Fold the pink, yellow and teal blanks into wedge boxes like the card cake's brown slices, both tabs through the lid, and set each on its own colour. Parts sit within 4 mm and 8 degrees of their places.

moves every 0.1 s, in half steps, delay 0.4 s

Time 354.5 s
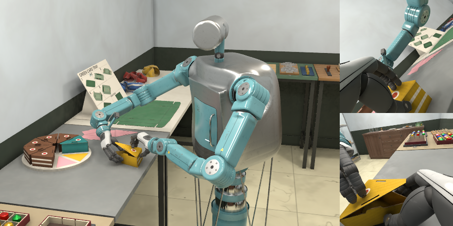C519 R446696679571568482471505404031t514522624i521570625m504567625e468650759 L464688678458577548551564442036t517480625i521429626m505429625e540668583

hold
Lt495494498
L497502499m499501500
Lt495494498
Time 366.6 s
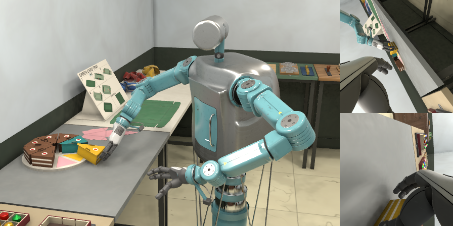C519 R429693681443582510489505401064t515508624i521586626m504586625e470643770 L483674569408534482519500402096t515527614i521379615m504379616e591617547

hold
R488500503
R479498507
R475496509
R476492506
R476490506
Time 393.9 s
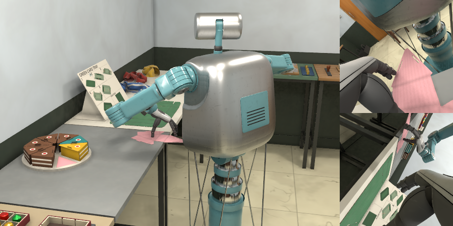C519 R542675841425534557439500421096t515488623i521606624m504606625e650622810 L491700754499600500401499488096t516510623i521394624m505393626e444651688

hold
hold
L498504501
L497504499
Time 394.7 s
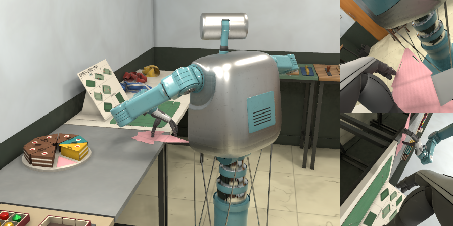C519 R547675840425534557439500421096t515488623i521606624m504606625e655622809 L491700754499600500401499488096t516510623i521394624m505393626e449649687

hold
hold
hold
hold
hold
hold
hold
hold
hold
hold
hold
hold
hold
hold
hold
hold
hold
hold
hold
hold
hold
hold
hold
hold
hold
hold
hold
hold
hold
hold
hold
hold
hold
hold
hold
Lt498498500
hold
hold
hold
hold
hold
hold
hold
hold
hold
hold
hold
hold
hold
hold
hold
hold
hold
hold
hold
hold
hold
hold
hold
hold
hold
hold
hold
hold
hold
Lt499498500
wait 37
L498492501500498491500
L495478504501490487500
L488474512503474486500t499501501
L484480518502460490500t500504501
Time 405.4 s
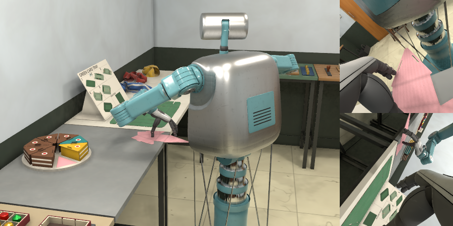C519 R547675840425534557439500421096t515488623i521606624m504606625e655622809 L491700754499600500401499488096t516509622i521394624m505393626e449649687

L479490522503452492500
L475496524503448497500t501503500
L475498524503446497500
L475498524503448497500
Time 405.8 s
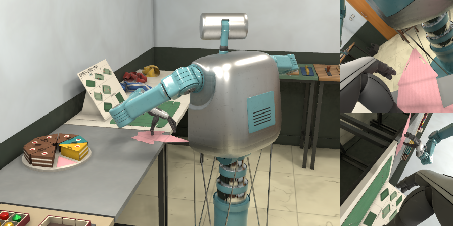C519 R547675840425534557439500421096t515488623i521606624m504606625e655622809 L490696755506600501402506479096t515508623i521394624m505393626e448649684

L477500523503448497500
L475498524501448497500
L478498525501448497500
L477500523503448497500
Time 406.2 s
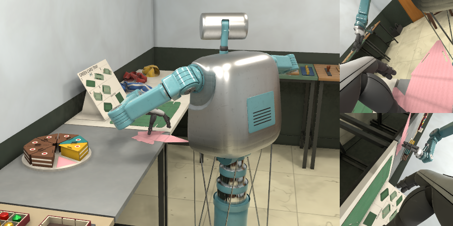C519 R547675840425534557439500421096t515488623i521606624m504606625e655622809 L485695761508599506417510445096t515513623i521394624m505393626e448649677

L479510518504452498500
L484518513502462499500
L492520508500478500500
L497518503
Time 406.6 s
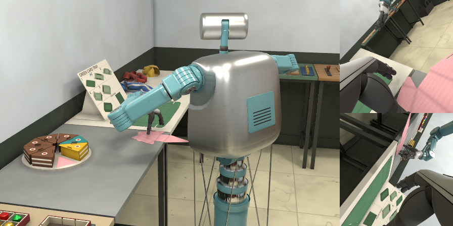C519 R547675840425534557439500421096t515488623i521606624m504606625e655622809 L479695766507599511448513416096t515513623i521394624m505393626e448649672

hold
L499508498
hold
Lt500498500
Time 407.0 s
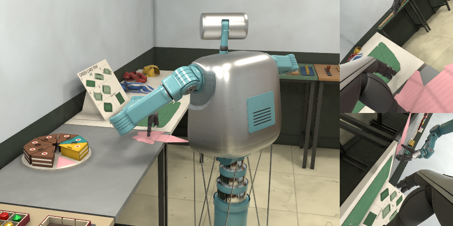C519 R547675840425534557439500421096t515488623i521606624m504606625e655622809 L476697769505599513468514406096t515513623i521394624m505393626e450652670

hold
L501506497
L505504496t499498501
L524504490
L546504485
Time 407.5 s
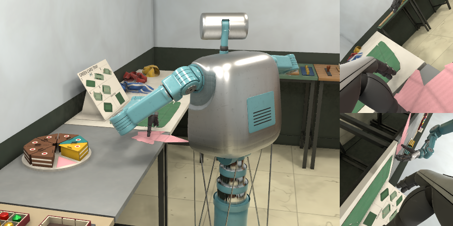C519 R547675840425534557439500421096t515488623i521606624m504606625e655622809 L476698769505599513469514406096t516513623i521394624m505393626e450653670

L559506481t502499500
L560504478
L560504478t504498500
L557506480t505498501
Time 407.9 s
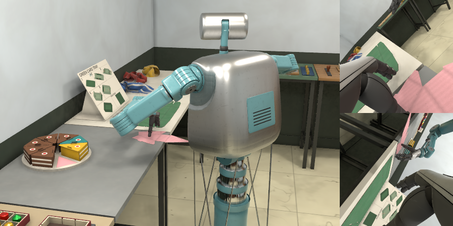C519 R547675840425534557439500421096t515488623i521606624m504606625e655622809 L479698768505599513469514406096t513512623i521394624m505393626e451653670

L537506486t505498501
L517506493
Lt505498501
Lt505498501
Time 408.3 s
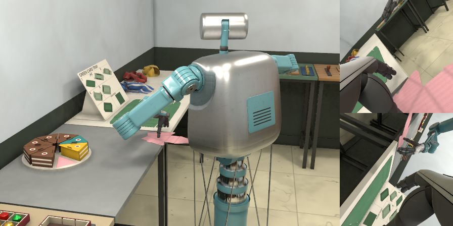C519 R547675840425534557439500421096t515488623i521606624m504606625e655622809 L490698765504599513469514406096t512513622i521394624m505393626e454657669

Lt505498501
hold
L502504499t504497501
hold
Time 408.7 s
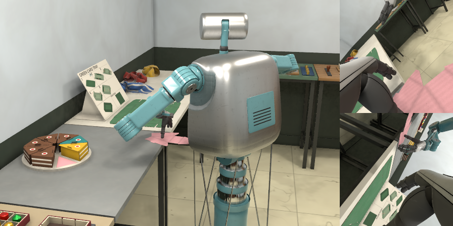C519 R547675840425534557439500421096t515488623i521606624m504606625e655622809 L494698763504599513469513406096t514513622i521394624m505393626e455659669

Lt502497501
Lt501497501
L502506499t500497501
hold
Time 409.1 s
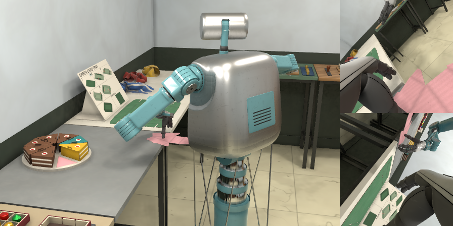C519 R547675840425534557439500421096t515488623i521606624m504606625e655622809 L494698763505599513469514406096t517513623i521394624m505393626e455659669

L502504499t500496501
Lt500496501
Lt500495501
Lt499495501
hold
L500506500t499494501
hold
L500504500t499493501
hold
Lt499497500
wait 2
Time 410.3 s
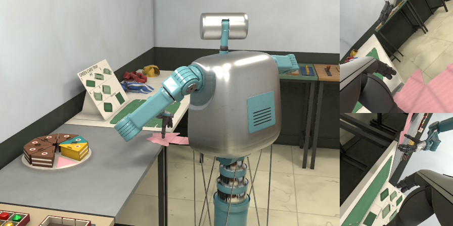C519 R547675840425534557439500421096t515488623i521606624m504606625e655622809 L495698763505599512469513406096t516511623i521394624m505393626e455659669

Lt499499500
hold
hold
hold
hold
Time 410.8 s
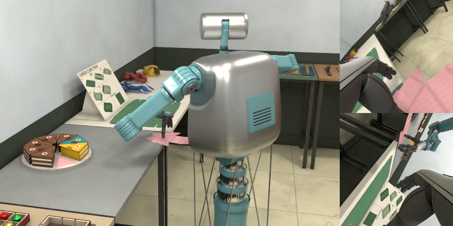C519 R547675840425534557439500421096t515488623i521606624m504606625e655622809 L495698763505599512469513406096t516509623i521394624m505393626e455659669

Lt498498500
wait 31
L497504499502502490500t499498500
L495506498503504477500
L492506497503504466500
L491508495504504463500t500498501
L493510494505502472500
L498514494504500485500
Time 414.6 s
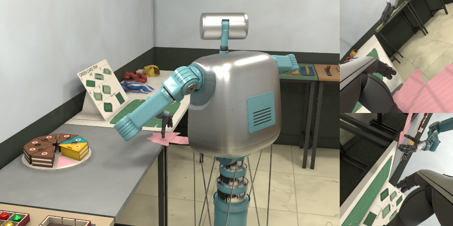C519 R547675840425534557439500421096t515488623i521606624m504606625e655622809 L495698763507599513469514406096t515509622i521394624m505393626e455658668

L501516493
L503514492t501499500
hold
L504512494
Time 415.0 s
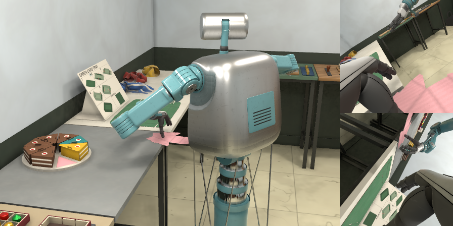C519 R547675840425534557439500421096t515488623i521606624m504606625e655622809 L494696762530595514472523407096t515508623i521394624m505393626e452654665

hold
Lt502501500
L505512496
hold
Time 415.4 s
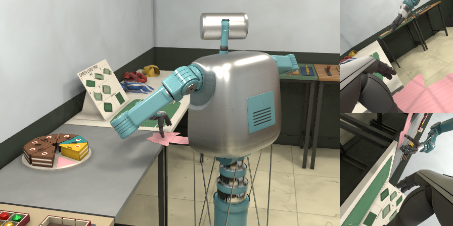C519 R547675840425534557439500421096t515488623i521606624m504606625e655623809 L494696762530594514472523407096t515507623i521394624m505393626e452654664

Lt503502500
hold
Lt504502500
hold
hold
hold
Lt504502500
Lt505502500
hold
hold
hold
Lt505502500
hold
hold
Lt506502500
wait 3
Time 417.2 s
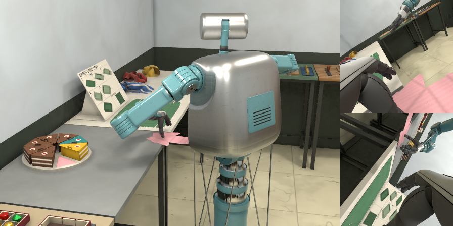C519 R547675840425534557439500421096t515488623i521606624m504606625e655622809 L494696762530594514471523407096t515506623i521394624m505393626e452654664

L505514496
Lt504501500
Lt503501500
hold
hold
Lt502501500
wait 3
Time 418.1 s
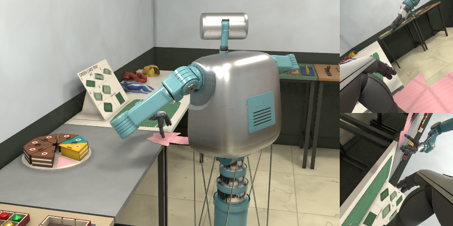C519 R547675840425534557439500421096t515488623i521606624m504606625e655622809 L493696762530594514471523407096t517507623i521394624m505393626e452654664

hold
Lt501501499
hold
Lt501501500
hold
hold
Lt501501500
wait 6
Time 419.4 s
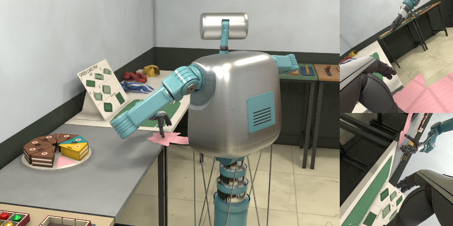C519 R547675840425534557439500421096t515488623i521606624m504606625e655622809 L494696762530594514472523407096t516507623i521394624m505393626e452654664

Lt500501500
hold
hold
hold
hold
hold
hold
hold
hold
hold
hold
hold
hold
hold
hold
Lt500501500
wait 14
Rt500499500i500501500
Rt500495498i500507497m500503498
Rt498487494i500514493m500511494
Rt499481489i500520487m500519488
Rt500481486i500519485m500519485
Rt501487488i500513489m500513489
Rt503493493i500507493m500507494
Rt500498497m500503498
Rt500499499m500502499
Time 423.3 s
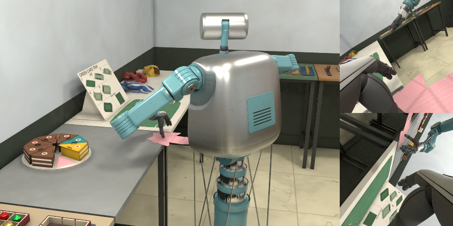C519 R547675840425534557439500421096t514477618i521617619m504616620e655622809 L494696762530594514472523407096t516507623i521394624m505393626e452654664

hold
hold
R498518470502496506500t500502503i500495504m500497503
R496536441506492508500t500504505i500493506m500494505
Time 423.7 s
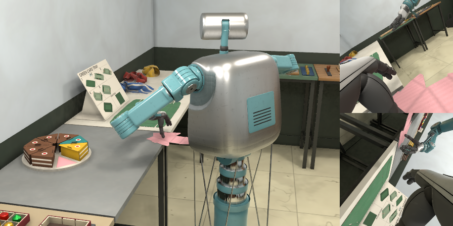C519 R547675840425534557439500421096t516464607i522630608m504629609e655622809 L494696762530594514472523407096t516507623i521394624m505393626e452654664

R494548420507492512500t500505504i500493505
R492550412508490514500t500505503i500494504m500494504
R494554407509488516500t500504503m500496503
R494554405509488516500
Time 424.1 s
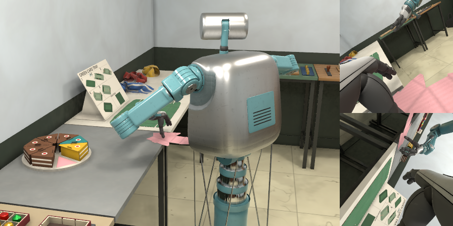C519 R547677836423532556441499419096t515465608i521628609m504629610e656623809 L494696762530594514472523407096t516507623i521394624m505393626e452654664

R494554405508490514500t500502502
R493554407508488514500t500499499
R493554407509488516500t500503501i500496502m500497501
R492556405508488514500t500500499i500501500m500499500
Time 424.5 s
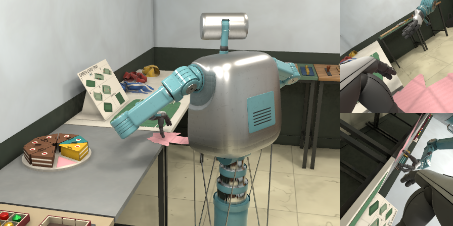C519 R546686819418522552446498416096t515470612i521621614m504623615e657634804 L494696762530594514472523407096t516507623i521394624m505393626e452654664

R492556405508488514500t500503502i500499501m500498501
R491554408508488514500t500506504i500497502m500498501
R484552409508490514500t500509505i499494502m500497501
R474546409509490516500t500497498i500502499m500502499
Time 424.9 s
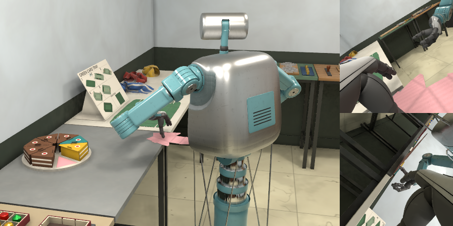C519 R545698797411507546454498411096t515472613i521619615m504620616e656649795 L494696762530594514472523407096t516507623i521394624m505393626e452654664

R454534413509492516500t500495497
R433524422506496515500e440560458
R420514430506498515500
R414508437506500515500
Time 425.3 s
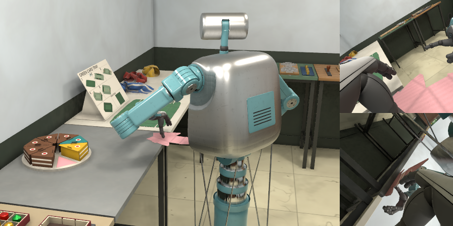C519 R542709776408494539461499408096t515479617i521615617m504618617e652662784 L494696762530594514472523407096t516507623i521394624m505393626e452654664

R414502443506500513500
R417498449507500512500
R423492459508500509500
R432488469508500508500
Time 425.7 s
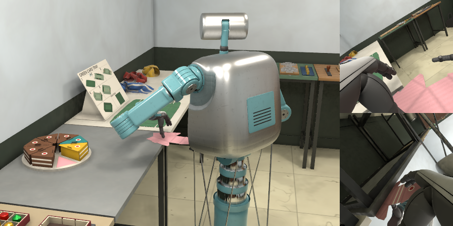C519 R528713760409481536464500407096t515473614i521621615m504621616e640675774 L494696762530594514472523407096t516507623i521394624m505393626e452654664

R440486478508500508500
R451486482507500506500
R471492489503500503500
R490498498
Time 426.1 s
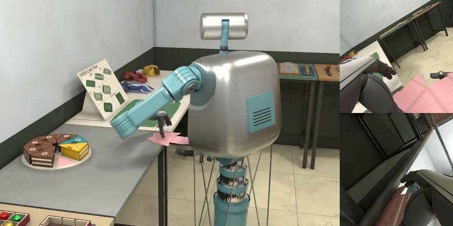C519 R511712749411470535463501407096t515473614i521621615m504621616e624683764 L494696762530594514472523407096t516507623i521394624m505393626e452654664

Lt499501499
hold
R500500500
L503512497
